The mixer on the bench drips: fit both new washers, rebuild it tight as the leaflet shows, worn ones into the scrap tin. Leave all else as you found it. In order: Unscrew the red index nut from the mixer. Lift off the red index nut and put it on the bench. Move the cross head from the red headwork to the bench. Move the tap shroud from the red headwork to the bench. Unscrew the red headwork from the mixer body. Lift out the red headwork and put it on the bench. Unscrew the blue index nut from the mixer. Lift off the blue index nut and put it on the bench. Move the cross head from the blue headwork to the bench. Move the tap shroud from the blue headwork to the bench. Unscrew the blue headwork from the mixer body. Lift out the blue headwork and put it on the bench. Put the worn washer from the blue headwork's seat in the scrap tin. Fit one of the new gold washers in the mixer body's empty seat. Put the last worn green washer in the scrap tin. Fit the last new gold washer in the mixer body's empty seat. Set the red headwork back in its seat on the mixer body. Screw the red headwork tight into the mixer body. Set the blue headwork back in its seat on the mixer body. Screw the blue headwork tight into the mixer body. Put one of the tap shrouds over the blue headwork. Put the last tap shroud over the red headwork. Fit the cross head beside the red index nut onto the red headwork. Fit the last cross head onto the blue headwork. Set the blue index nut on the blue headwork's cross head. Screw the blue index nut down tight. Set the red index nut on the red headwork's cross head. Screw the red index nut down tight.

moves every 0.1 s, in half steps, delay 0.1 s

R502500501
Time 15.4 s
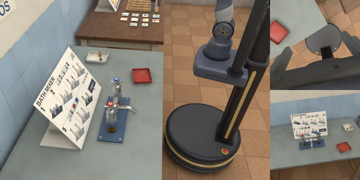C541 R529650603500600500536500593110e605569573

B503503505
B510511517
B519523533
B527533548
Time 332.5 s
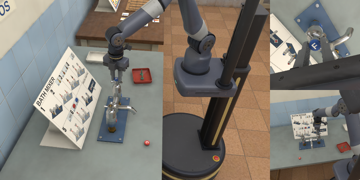C541 R478686477500600500592500460034e541581509

hold
R501496503500494500500
R501498503500464500500
R501498503499432502500
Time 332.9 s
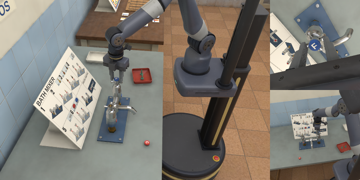C541 R478685478500600500593500464036e541581509

R502498501500406500500
R502498501500390500500
R501500503500384500500
R501498503500384500500
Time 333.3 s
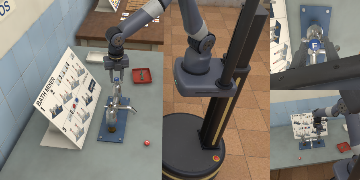C541 R478685478500600500589500545036e542580509

R502498501500384500500
R502498501500384500500
R501500503500382500500
R501498503500382500500
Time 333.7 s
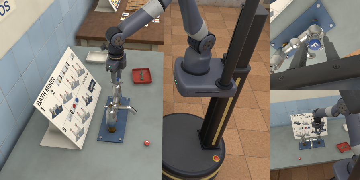C541 R477685478500600500523500597036e542580509

R501498503500382500500
R502498501500382500500
R502500501500382500500
R502500501500384500500
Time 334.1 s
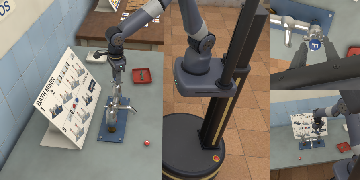C541 R477685477500600500449500586036e541580509

R501498503502384501500
R501498503502382501500
R502498501500382500500
R502498501500384500500
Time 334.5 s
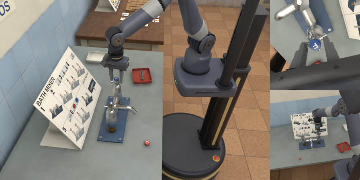C541 R477685477500600500401500515036e541581509

R501498503500386500500
R503500504500384500500
R503500504500384500500
R501498503500384500500
